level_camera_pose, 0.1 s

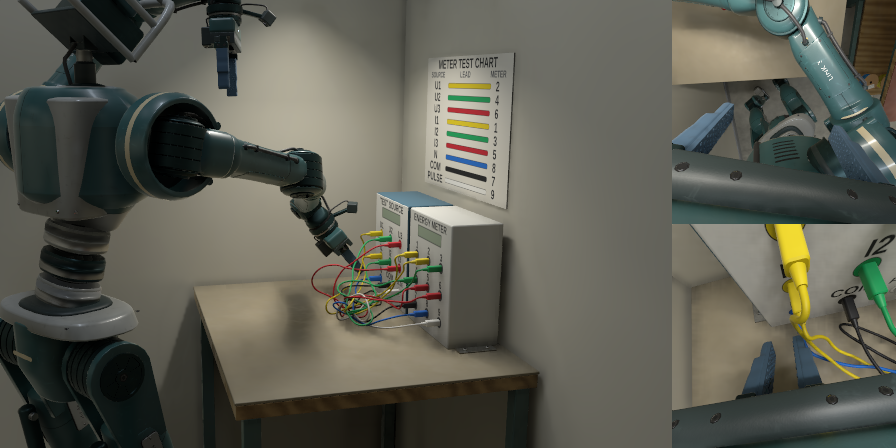R 57 452 1823, 61 78 17, 27 0 -96, 22. L -209 14 1499, 5 99 -14, 1 -14 -99, 110. Base. Camera 520, 0 19 98, 100 -1 0
R514613706561578517527500404022 L448503625505599486501486401110 B500500500

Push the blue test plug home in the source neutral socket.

R517614704561577517527501404022
